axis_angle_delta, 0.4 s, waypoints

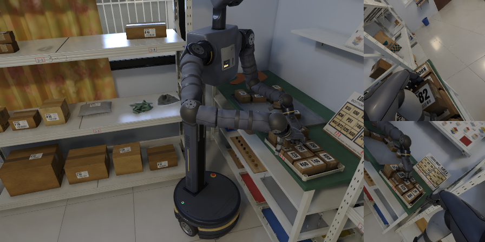R 559 -194 296, 3 13 -99, 23 96 14, 96, tips 15 -12 123, 21 106 124, 4 106 125, -13 107 122, -28 104 102. L 468 126 120, 0 0 -100, -84 54 0, 68, tips 15 -3 125, 21 -86 125, 4 -87 125, -12 -86 122, -27 -89 109. Base. Camera 806 -1077 940, -60 61 -52, 73 68 -4

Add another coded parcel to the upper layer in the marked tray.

right position: 0.0 0.0 0.0; thumb: 0.0 0.0 0.0; index: 0.0 0.0 0.0; ring: 0.0 0.0 0.0; little: 0.0 0.0 0.0
left position: 0.0 -0.1 -2.9; rotation: 0.23 -0.96 0.15 0.1; gripper: 5.4; thumb: 0.0 -1.6 0.0; index: 0.0 0.8 0.0; middle: 0.0 0.4 -0.1; ring: 0.0 0.2 0.0; little: 0.0 -0.1 -0.1
